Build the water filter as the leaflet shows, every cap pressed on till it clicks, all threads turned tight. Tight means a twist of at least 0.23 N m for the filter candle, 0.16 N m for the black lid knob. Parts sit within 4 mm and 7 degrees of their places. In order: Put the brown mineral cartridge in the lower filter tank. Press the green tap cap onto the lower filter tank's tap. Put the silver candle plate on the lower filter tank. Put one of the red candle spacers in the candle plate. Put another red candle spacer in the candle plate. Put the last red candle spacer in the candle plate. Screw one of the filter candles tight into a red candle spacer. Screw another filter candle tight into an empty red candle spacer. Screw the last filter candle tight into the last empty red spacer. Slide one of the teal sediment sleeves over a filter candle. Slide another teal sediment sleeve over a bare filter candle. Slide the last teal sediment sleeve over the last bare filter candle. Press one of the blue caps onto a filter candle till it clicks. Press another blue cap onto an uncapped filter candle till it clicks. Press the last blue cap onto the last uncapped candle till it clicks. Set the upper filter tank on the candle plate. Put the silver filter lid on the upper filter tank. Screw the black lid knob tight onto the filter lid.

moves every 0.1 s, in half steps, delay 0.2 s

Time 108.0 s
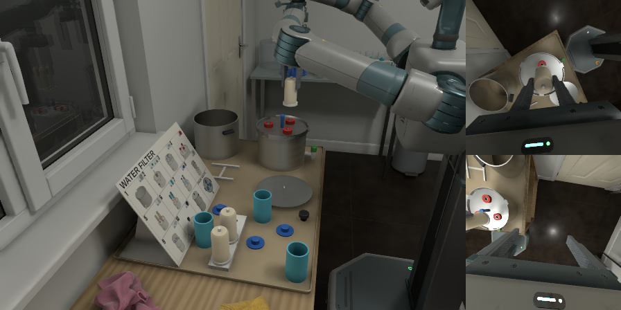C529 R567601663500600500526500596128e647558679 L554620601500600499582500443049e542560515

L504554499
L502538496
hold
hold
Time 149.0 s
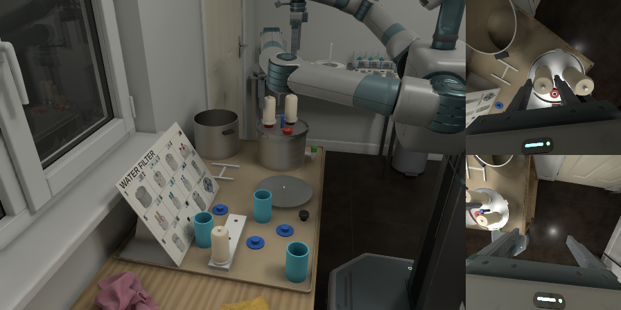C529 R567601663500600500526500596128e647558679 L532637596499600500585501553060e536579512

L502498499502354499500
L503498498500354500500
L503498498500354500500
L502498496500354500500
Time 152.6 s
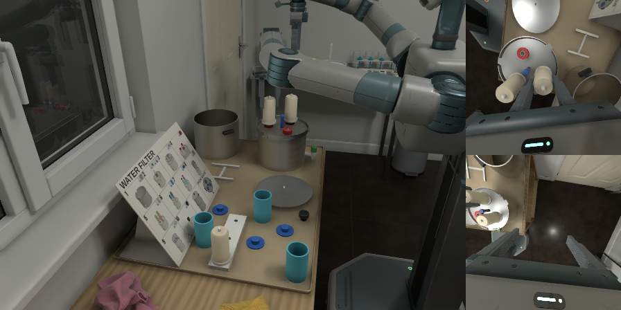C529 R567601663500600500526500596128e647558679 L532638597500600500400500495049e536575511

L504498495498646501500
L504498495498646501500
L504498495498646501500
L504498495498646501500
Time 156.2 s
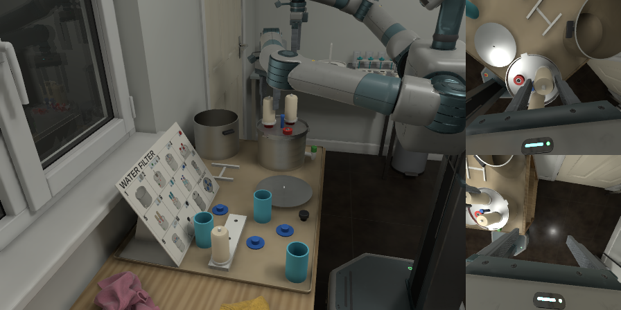C529 R567601663500600500526500596128e647558679 L532638596500600500431500572061e536576511

L502498496500354500500
L502498496502354499500e501504504
L502498496502354499500
L503498498501354502500
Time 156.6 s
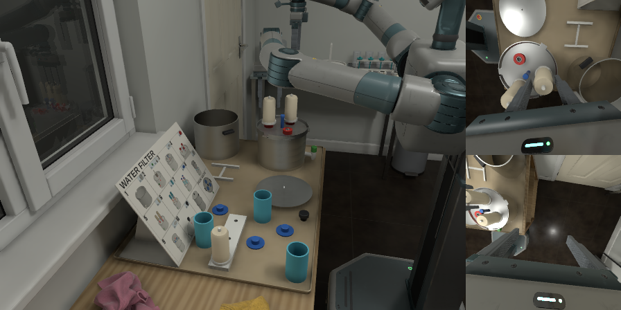C529 R567601663500600500526500596128e647558679 L532638596500600500400500497061e536575511

L503498498501354502500
L503498498500354500500
L502498499500354500500
L500498497500356500500
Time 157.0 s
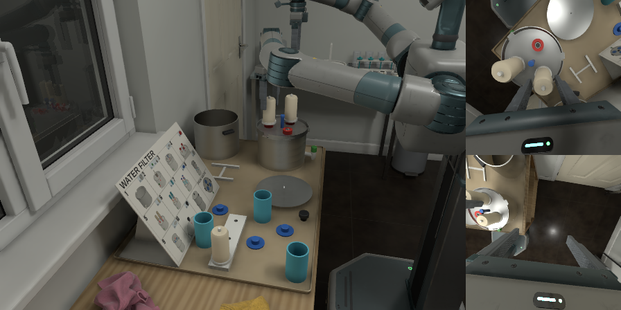C529 R567601663500600500526500596128e647558679 L532638596500600500435500424061e536574511

L500498497500392500500
L502498496500436500500
hold
L502498496501494502482
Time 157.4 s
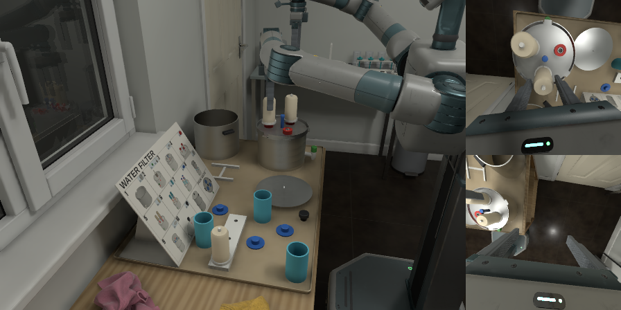C529 R567601663500600500526500596128e647558679 L532638596500600500503500400061e536572511

hold
hold
hold
L502498496500504500493
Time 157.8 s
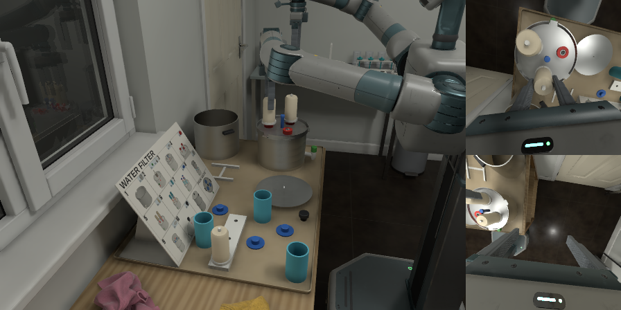C529 R567601663500600500526500596128e647558679 L532638597500600500509500400049e536572511

L502498496500538500500
L502498496500584500500
L502498496500620500500
L502498496500638500500
L502498496500644500500
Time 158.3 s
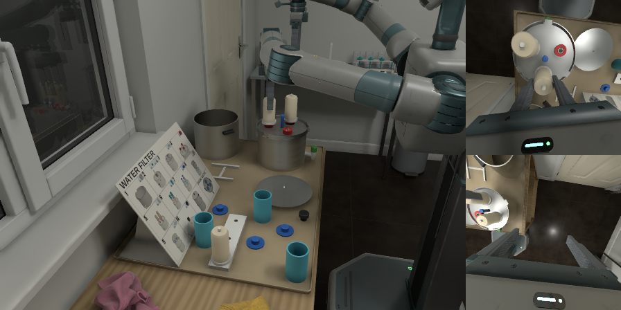C529 R567601663500600500526500596128e647558679 L532638597500600500492500400049e536573511

L502498496500646500500
L502498496500646500500
L502498496500646500500
L502498496500646500500
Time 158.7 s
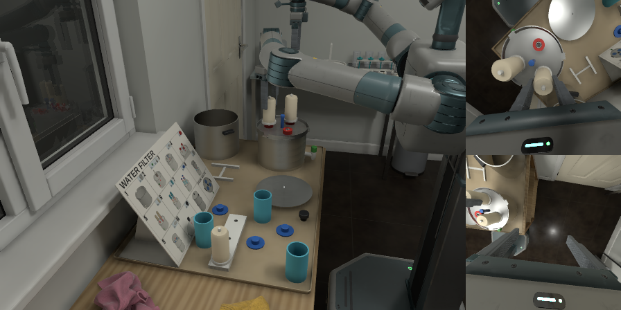C529 R567601663500600500526500596128e647558679 L532638596500600500422500437049e536574511

L503498498500646500500
L503498498500646500500
L503498498500646500500
L503498498498648501500
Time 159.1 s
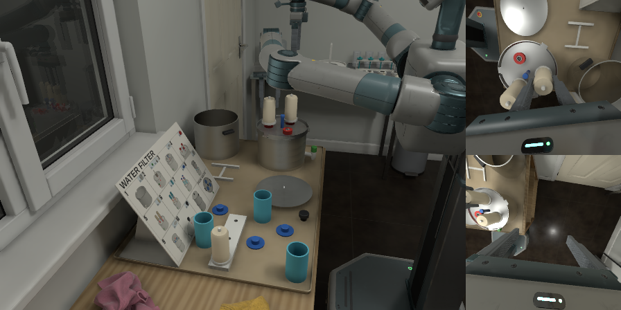C529 R567601663500600500526500596128e647558679 L532638596500600500401500515049e536576511

L503498498498648501500
L502498496498646501500
L502498496498646501500
L502498496498646501500
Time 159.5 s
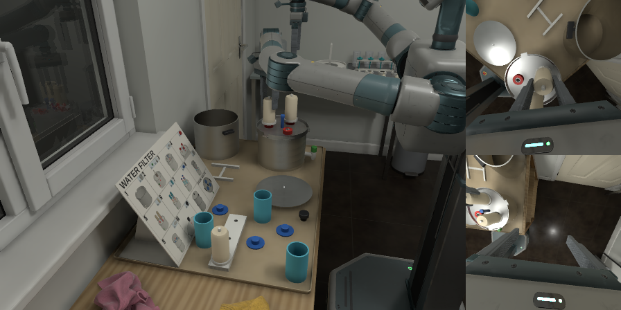C529 R567601663500600500526500596128e647558679 L532638597500600500446500584049e535577511

L502498496498646501500
L502498496498646501500
L504498495498646501500
L504498495500646503500
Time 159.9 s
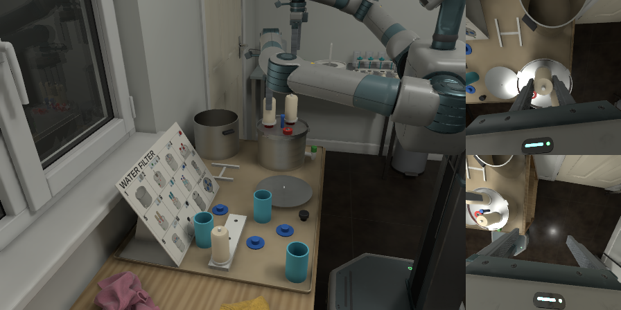C529 R567601663500600500526500596128e647558679 L532638597500600500526500597049e535578511

L504498495500644503500
L502498496501610502500
hold
hold
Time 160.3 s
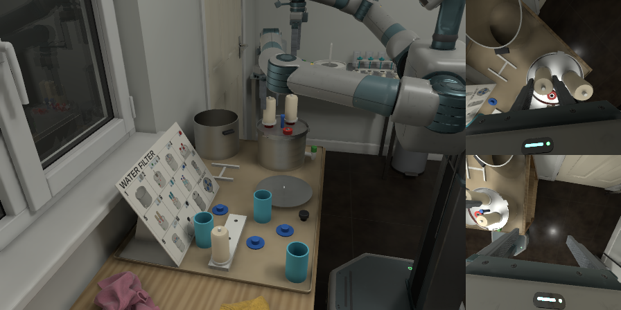C529 R567601663500600500526500596128e647558679 L532638597500600500589500546049e535579511

L501498494501506502500
hold
hold
L502498496500500500500
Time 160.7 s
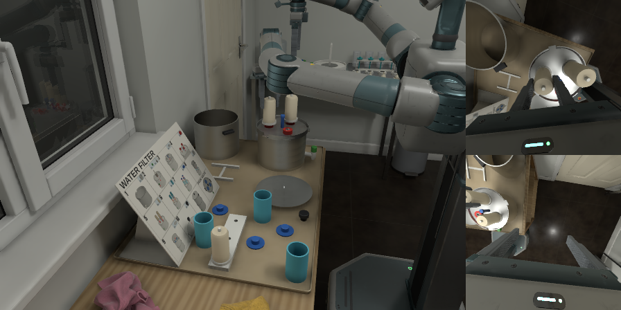C529 R567601663500600500526500596128e647558679 L532638597500600500598500520049e535579511

hold
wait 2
L502498496500498500511
hold
hold
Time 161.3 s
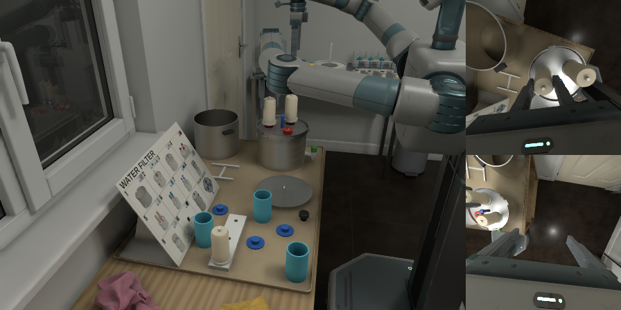C529 R567601663500600500526500596128e647558679 L532638597500600500598500519049e536579512

hold
L500498497501490502500
L500498497501452502500
L502496496501412502500
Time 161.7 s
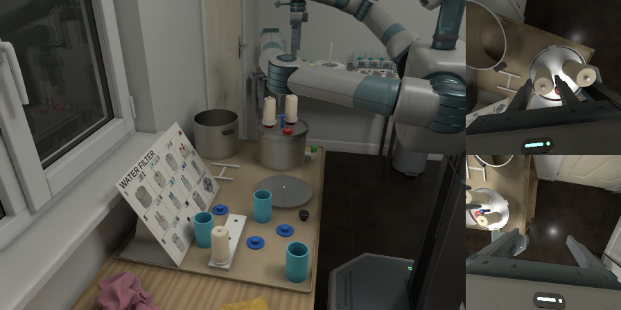C529 R567601663500600500526500596128e647558679 L532638597500600500598500520060e536579512

L502496496500380500500
L502496496500368500500
L502498496500364500500
L502498496500364500500
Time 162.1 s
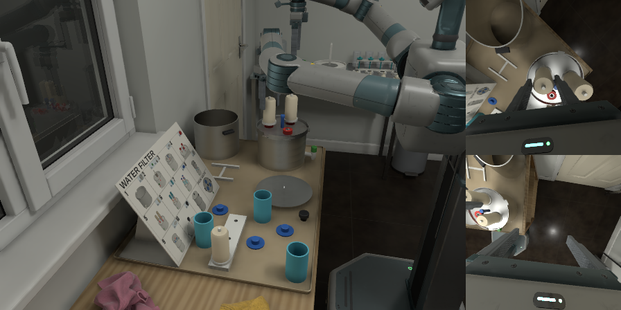C529 R567601663500600500526500596128e647558679 L532638596500600500577500563060e535579511

L502498496502364499500
L502498496502364499500
L500498497500364500500
L502498499500364500500
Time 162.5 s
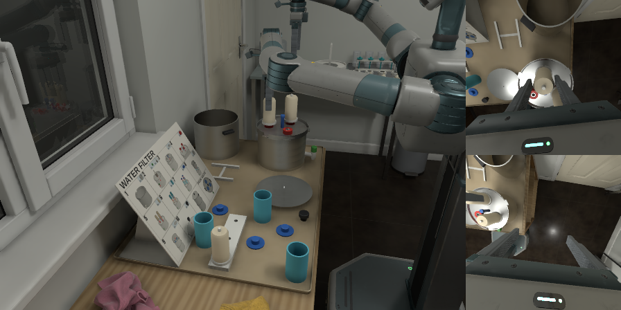C529 R567601663500600500526500596128e647558679 L532638596500600500510500599060e536578511

L502498499501362502500
L503498498501362502500
L502498496501362502500
L502496496502364499500
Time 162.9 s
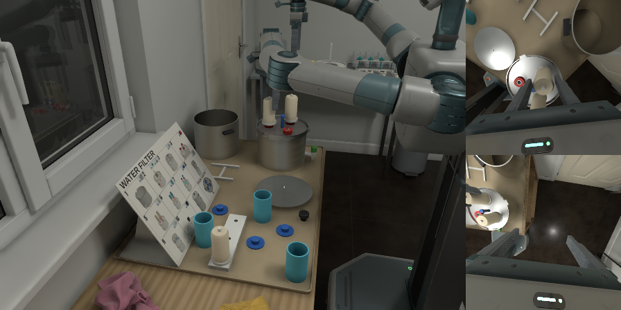C529 R567601663500600500526500596128e647558679 L532638597500600500437500578060e536577511

L502498496502364499500
L500498497502364499500
L500498497500364500500
L502498499500364500500
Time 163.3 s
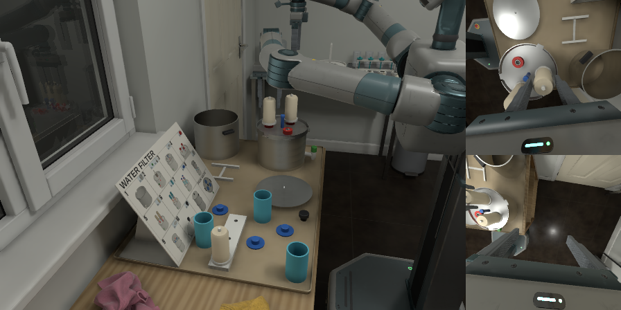C529 R567601663500600500526500596128e647558679 L532638596500600500401500510060e536576511

L503498498500364500500
L503498498501362502500
L502496496501362502500
L502496496500372500500
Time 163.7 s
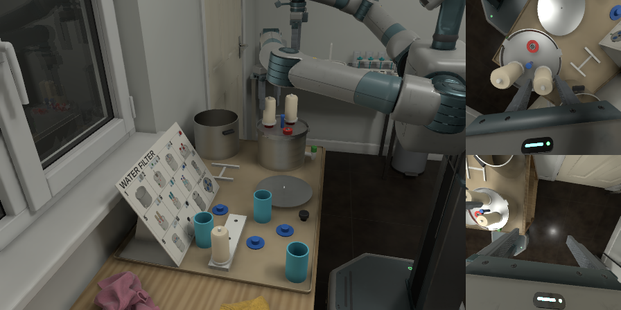C529 R567601663500600500526500596128e647558679 L532638596500600500422500437060e536574511

L502498496500412500500
L502498499500454500500
hold
L502498499500496500483
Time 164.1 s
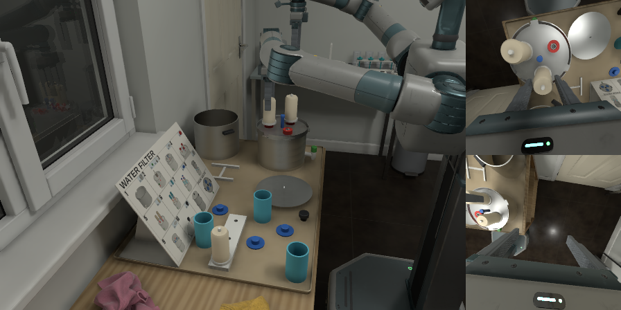C529 R567601663500600500526500596128e647558679 L532638596500600500476500403060e536572511

L502498496
hold
hold
L502498496500510500500
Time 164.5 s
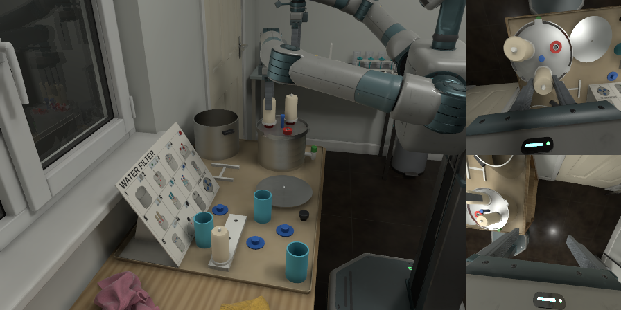C529 R567601663500600500526500596128e647558679 L532638597500600500480500402049e536572511

L502498496500550500493
L502498496500594500500
L502498496500624500504
L502498496500636500500
L502498496500640500500
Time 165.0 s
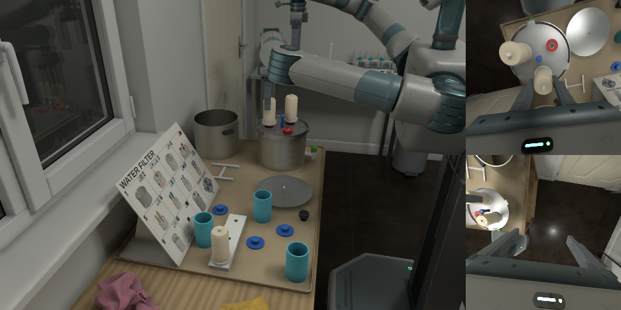C529 R567601663500600500526500596128e647558679 L532638597500600500459500409049e536573511

L502498496500642500500
L502498496500642500500
L502498496500642500500
L501498494500642500500
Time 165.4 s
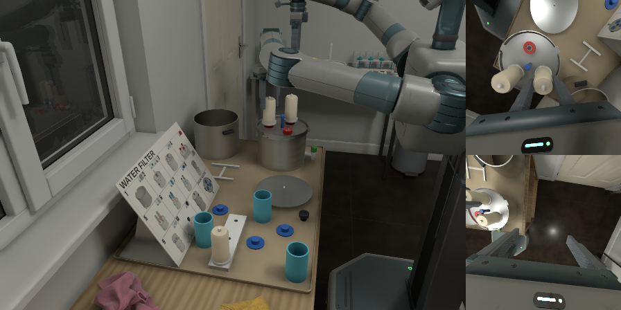C529 R567601663500600500526500596128e647558679 L532638597500600500406500465049e536575511

L501498494500642500500
L501498494498642501500
L502498496498642501500
L502498496498642501500
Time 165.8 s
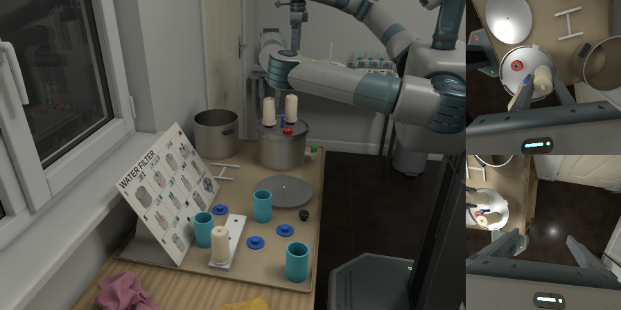C529 R567601663500600500526500596128e647558679 L532638597500600500410500544049e536576511

L502498496498642501500
L502498496498642501500
L502498496498642501500
L502498496498642501500
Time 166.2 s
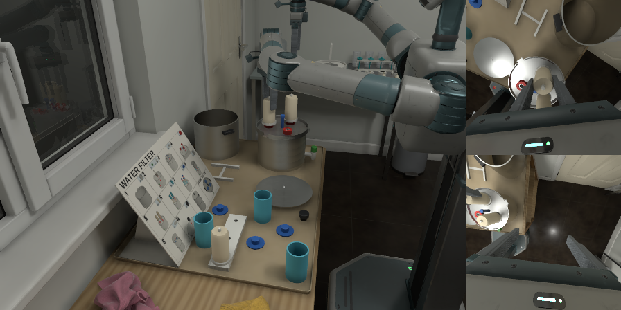C529 R567601663500600500526500596128e647558679 L532638597500600500471500596049e535577511

L502498496500642503500
L502498496500642503500
L502498496501632502500
L502498496501594502500
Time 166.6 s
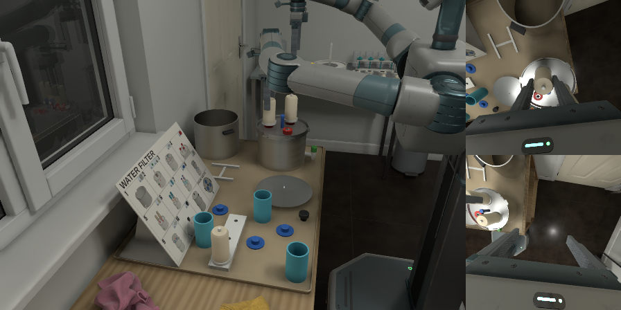C529 R567601663500600500526500596128e647558679 L532638597500600500549500587049e535578511

hold
hold
hold
hold
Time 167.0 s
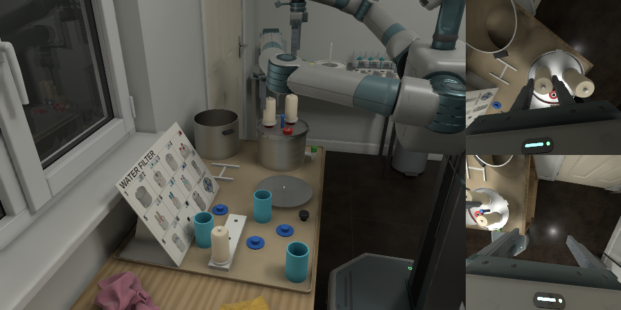C529 R567601663500600500526500596128e647558679 L532638597500600500589500546049e535579511

L502498496500500500500
hold
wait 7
L502498496500500500511
hold
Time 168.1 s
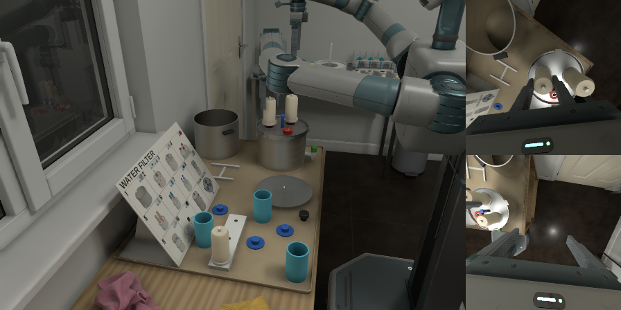C529 R567601663500600500526500596128e647558679 L533638597500600500590500545049e535579511

hold
L502498499
L502494499500502500500
L500480497500504500500
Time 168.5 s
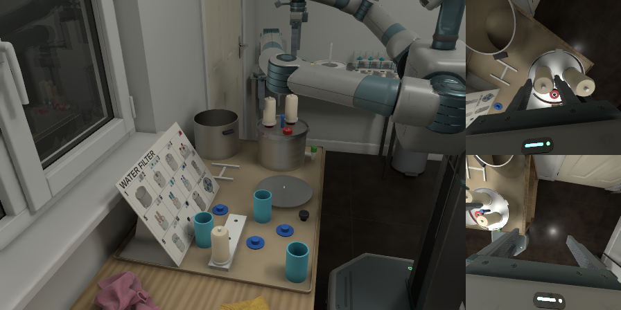C529 R567601663500600500526500596128e647558679 L532638597500600500590500545060e535579511

L501460494
L500430493
L499412486
L493410468
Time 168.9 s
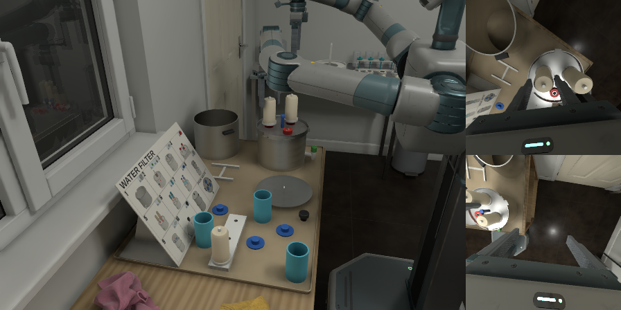C529 R567601663500600500526500596128e647558679 L532635596500600500590500543060e536578511

L485428444500496500506
L473454412500488500500
L467476387500476500500
L462498371500464500500
